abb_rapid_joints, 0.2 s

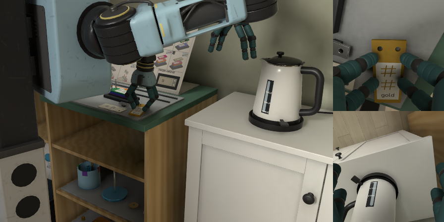R joints 111 36 -95 86 -74 98 141, 507 -162 260, 0 0 -100, 0 100 0, 112, tips 19 -66 131, 19 66 131, -19 66 131, -19 -66 131. L joints 96 37 -115 113 -93 75 19, 396 136 29, -4 11 -99, 56 -82 -11, 25, tips 19 21 130, 19 -20 129, -19 -20 130, -19 20 130. Torso joints 661. Base. Camera -339 -850 463, 62 71 -35, 76 -65 2
T_ROB_R: MoveAbsJ [110.7,36.3,-95.2,86.4,-73.8,98.1,140.6], vmax, fine, tool0;
T_ROB_R: g_MoveTo 111.7;
T_ROB_R: Set_thumb [18.6,-65.8,131.2];
T_ROB_R: Set_index [18.6,65.7,131.2];
T_ROB_R: Set_middle [-18.6,65.7,131.2];
T_ROB_R: Set_ring [-18.6,-65.7,131.2];
T_ROB_L: MoveAbsJ [96.0,36.9,-114.9,112.8,-93.4,74.9,19.4], vmax, fine, tool0;
T_ROB_L: g_MoveTo 24.7;
T_ROB_L: Set_thumb [18.5,21.2,129.6];
T_ROB_L: Set_index [18.6,-19.8,129.5];
T_ROB_L: Set_middle [-18.6,-20.2,129.6];
T_ROB_L: Set_ring [-18.6,19.7,129.8];
Set_torso [661.2];
Set_base [0.0,0.0,0.0];

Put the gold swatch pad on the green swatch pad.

T_ROB_R: MoveAbsJ [110.7,36.1,-95.2,86.2,-73.8,98.2,140.5], vmax, fine, tool0;
T_ROB_L: MoveAbsJ [96.1,37.0,-114.8,112.9,-93.3,75.0,19.3], vmax, fine, tool0;
T_ROB_L: g_MoveTo 8.6;
T_ROB_L: Set_thumb [18.5,16.3,128.6];
T_ROB_L: Set_index [18.6,-10.6,127.6];
T_ROB_L: Set_middle [-18.6,-10.0,126.9];
T_ROB_L: Set_ring [-18.6,9.8,126.9];
Set_base [0.0,0.1,0.0];
